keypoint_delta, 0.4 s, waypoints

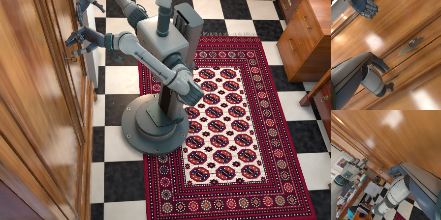R -229 1048 1100, 55 17 -81, -83 15 -53, 93, tips 15 -10 122, 21 103 119, 4 105 123, -13 105 119, -28 101 98. L -269 980 846, -84 8 -54, 54 -1 -84, 38, tips 15 -21 122, 24 -74 123, 6 -73 122, -8 -31 78, -18 -32 70. Camera 2255, 9 86 51, 99 -10 0

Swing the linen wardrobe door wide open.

R500500500 L495497498503500497497500504t501500500i500499500m500500501r500500500l501500500
